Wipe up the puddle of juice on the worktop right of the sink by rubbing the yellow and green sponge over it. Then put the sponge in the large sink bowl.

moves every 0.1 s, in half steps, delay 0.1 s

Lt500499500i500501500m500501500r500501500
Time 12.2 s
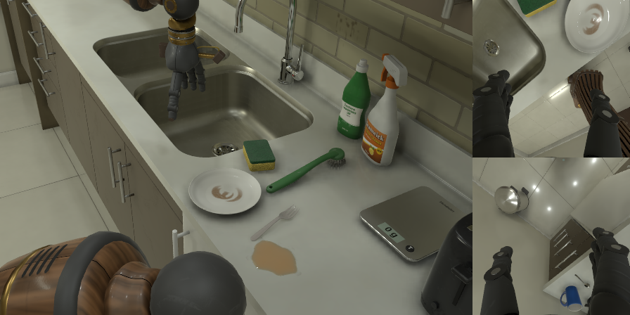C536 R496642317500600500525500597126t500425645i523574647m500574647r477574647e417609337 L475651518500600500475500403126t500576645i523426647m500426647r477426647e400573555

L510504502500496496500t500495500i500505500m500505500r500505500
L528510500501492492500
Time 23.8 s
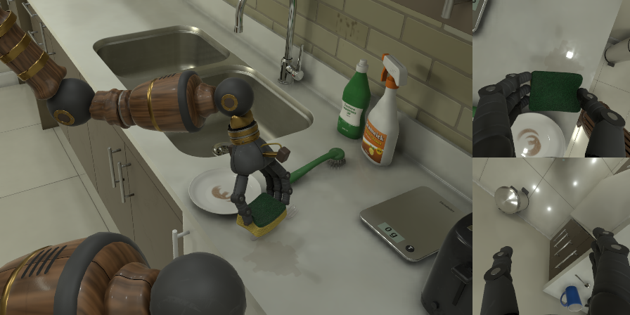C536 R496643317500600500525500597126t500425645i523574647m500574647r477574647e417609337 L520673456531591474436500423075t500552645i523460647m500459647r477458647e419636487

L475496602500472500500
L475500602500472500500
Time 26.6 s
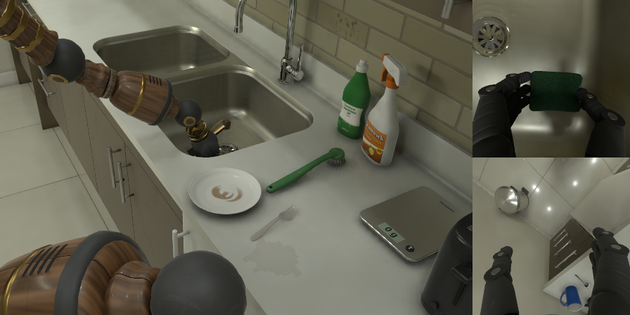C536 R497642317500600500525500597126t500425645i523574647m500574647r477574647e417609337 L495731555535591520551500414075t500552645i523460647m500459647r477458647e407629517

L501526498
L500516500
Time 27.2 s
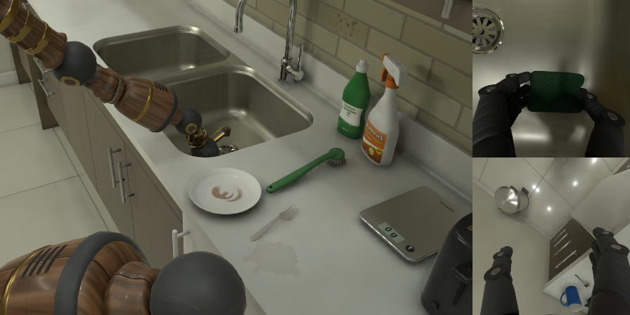C536 R496642317500600500525500597126t500425645i523574647m500574647r477574647e417609337 L495735554535591521551500414075t500552645i523460647m500459647r477458647e415628511

Lt500502500i500492500m500493500r500493500
Lt500508500i500484500m500485500r500485500
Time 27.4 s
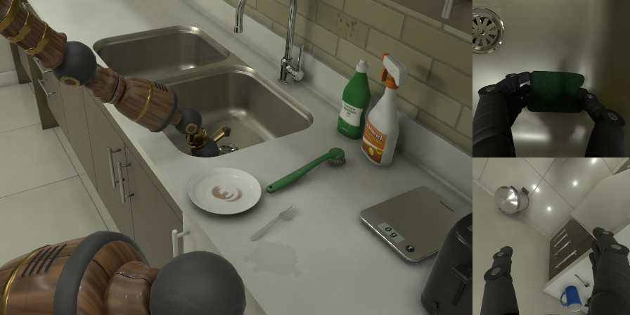C536 R496642317500600500525500597126t500425645i523574647m500574647r477574647e417609337 L495735554535591521551500414078t500552645i523458647m500457647r477456647e415628511

Lt500509500i500482500m500484500r500484500
Lt500508500i500486499m500486499r500487499
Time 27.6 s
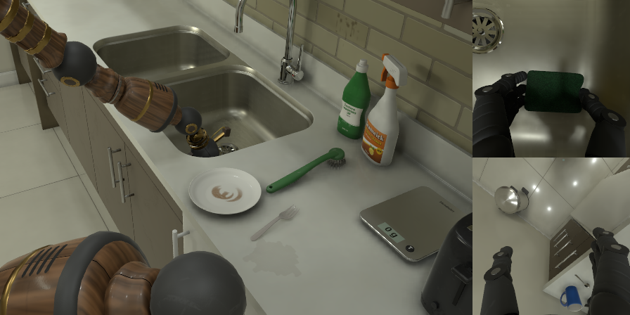C536 R496642317500600500525500597126t500425645i523574647m500574647r477574647e417609337 L495735554535591521551500414093t500557645i523447647m500447647r477446647e415628511

Lt500505500i500493499m500493499r500494499
Lt500502500m500498500
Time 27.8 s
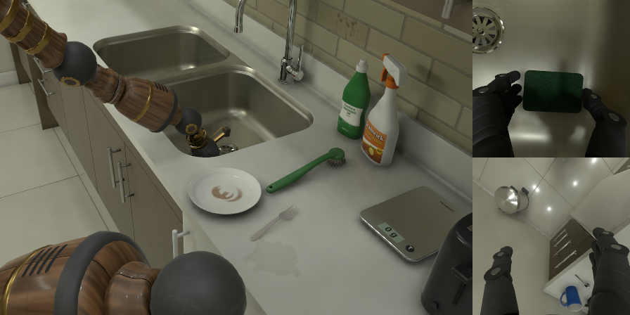C536 R496642317500600500525500597126t500425645i523574647m500574647r477574647e417609337 L495735554535591521551500414103t500561645i523441647m500440647r477440647e415628511

hold
hold
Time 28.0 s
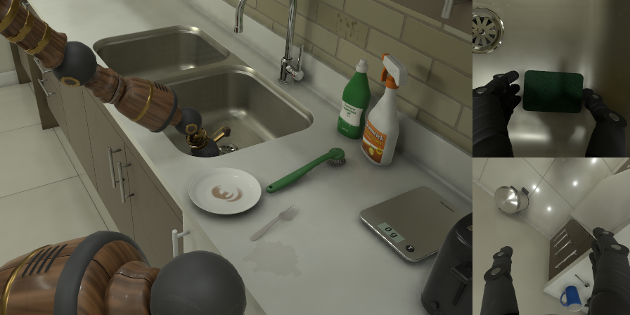C536 R496642317500600500525500597126t500425645i523574647m500574647r477574647e417609337 L495735554535591521551500414103t500561645i523440646m500440647r477440646e415628511

hold
L500488500t500507500i500493500m500493500r500493500
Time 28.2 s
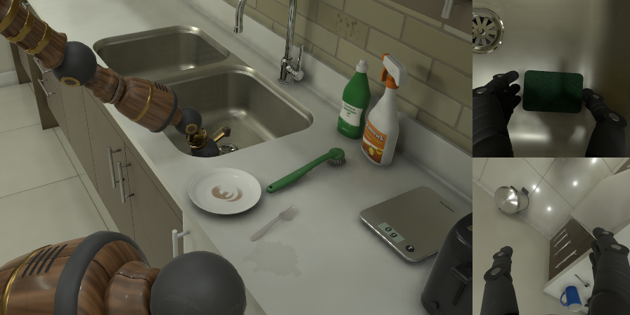C536 R496642317500600500525500597126t500425645i523574647m500574647r477574647e417609337 L495735554535591521551500414103t500561645i523440646m500441647r477440646e415628511

L500468500t500513501i500487501m500487500r500487501
L497448501
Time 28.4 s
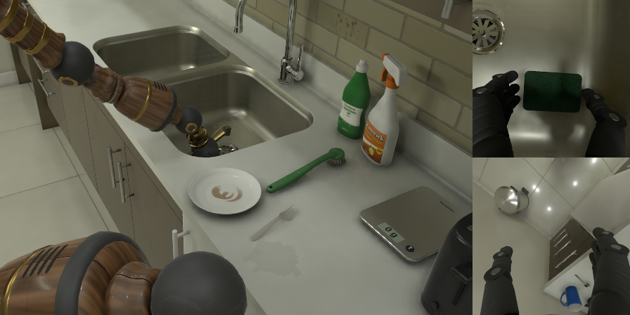C536 R497643317500600500525500597126t500425645i523574647m500574647r477574647e417609337 L496732554535591521551500414114t500566645i523434647m500434647r477434647e411629514

L497432501t500508500i500492500m500492499r500492500
L500418500t500504499
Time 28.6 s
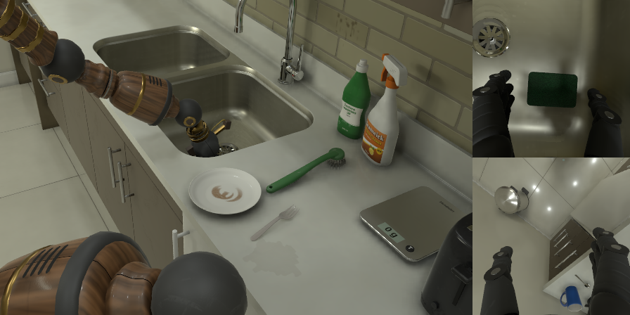C536 R496642317500600500525500597126t500425645i523574647m500574647r477574647e417609337 L495725554535591521551500414126t500573646i523427647m500428647r477427647e404629519

L500406500
L500400500m500499500
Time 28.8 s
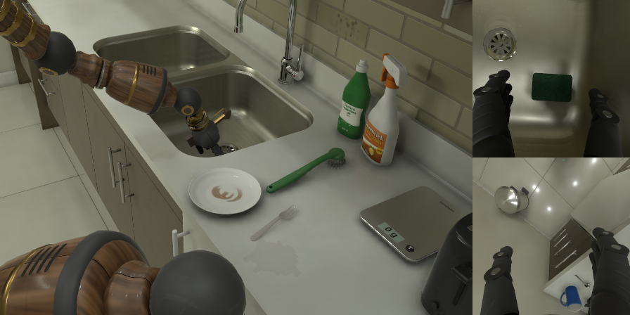C536 R496642317500600500525500597126t500425645i523574647m500574647r477574647e417609337 L495715554535591521551500414126t500574645i523426647m500427646r477426647e398626526

L500398500
L500398500
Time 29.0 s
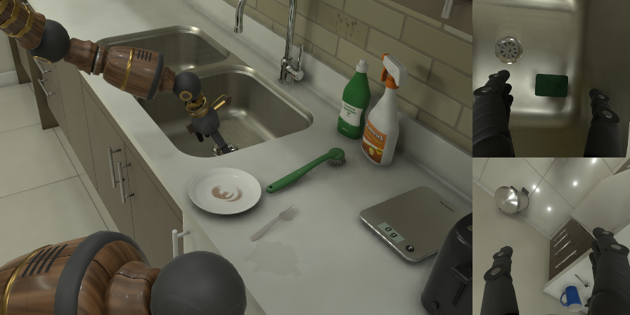C536 R496642317500600500525500597126t500425645i523574647m500574647r477574647e417609337 L495704554535591521551500414126t500575645i523426647m500426646r477426647e395621533

L500398500
L500402500
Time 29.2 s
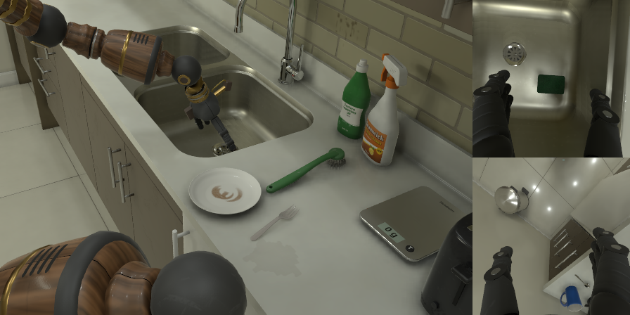C536 R496642317500600500525500597126t500425645i523574647m500574647r477574647e417609337 L495693554535591521551500414126t500575645i523426647m500426646r477426647e393613540

L503408499
L503424499
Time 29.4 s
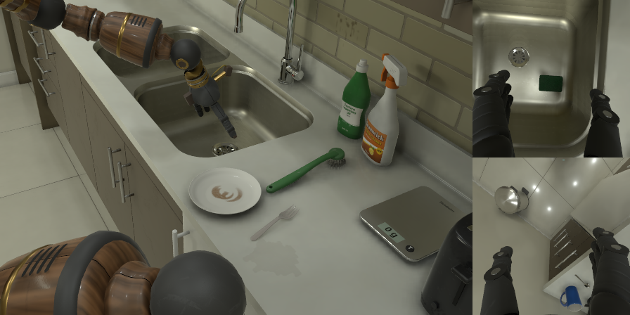C536 R496642317500600500525500597126t500425645i523574647m500574647r477574647e417609337 L495683554535591521551500414126t500575645i523426647m500426646r477426647e393605546

L500446500
L499470502
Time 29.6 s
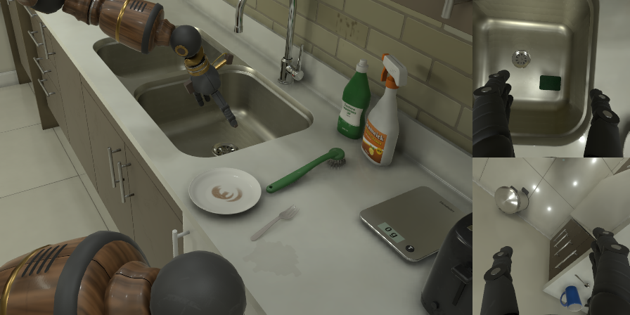C536 R496642317500600500525500597126t500425645i523574647m500574647r477574647e417609337 L495677554535591521551500414126t500575645i523426647m500426646r477426647e393598550

L500488500
hold
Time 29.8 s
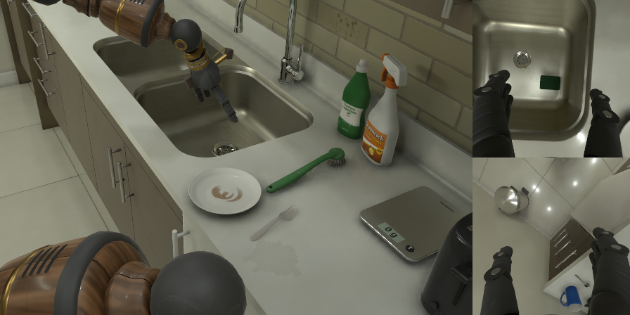C536 R496642317500600500525500597126t500425645i523574647m500574647r477574647e417609337 L495675554535591521551500414126t500575645i523426647m500426646r477426647e393596550

hold
hold
